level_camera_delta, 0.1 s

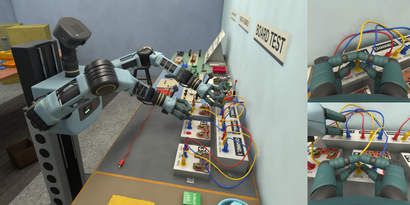R 160 458 853, 91 40 -14, -15 -1 -99, 0, tips 19 -4 109, 19 8 109, -19 11 129, -19 -12 130. L 315 431 908, 77 42 -48, -55 4 -84, 0, tips 19 4 109, 19 -8 109, -19 -15 131, -19 8 128. Base. Camera 539, -1 43 90, 100 1 0

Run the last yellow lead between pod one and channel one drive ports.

R501505500500500500500t500501498i500497498m500491496r500511495 L501506500500500500501t500499499i500503499m500514494r500486493 B500500500
